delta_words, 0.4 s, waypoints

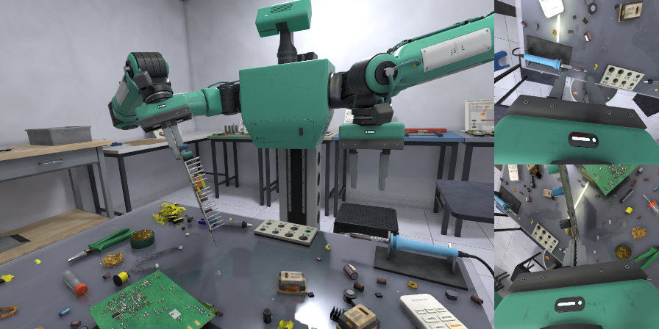R -156 86 552, 32 92 -24, -92 24 -30, 2. L 239 157 491, 1 100 1, -90 1 43, 40. Base. Camera 333, -1 21 98, 100 5 0

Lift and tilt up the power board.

R left 29 down 39 away 9 tipaway 10 cw 13 tipright 23 close 2
